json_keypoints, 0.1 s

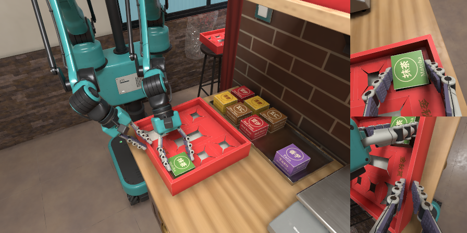R 606 -116 76, 15 53 -84, 5 -85 -53, 16. L 727 -42 64, 58 1 -82, 2 -100 0, 71. Camera 1160 -236 673, -69 30 -66, 44 89 -5
{"right": {"points": [588.2, -179.6, 176.7, 605.1, -101.2, 85.6, 607.0, -131.7, 66.8]}, "left": {"points": [657.6, -42.6, 161.9, 727.5, -87.1, 63.9, 726.1, 4.1, 63.9]}}

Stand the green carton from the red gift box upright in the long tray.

{"right": {"points": [588.3, -179.8, 175.8, 605.4, -102.4, 84.3, 607.0, -130.6, 66.7]}, "left": {"points": [658.0, -42.4, 193.0, 727.9, -82.0, 95.0, 726.6, -0.3, 95.1]}}
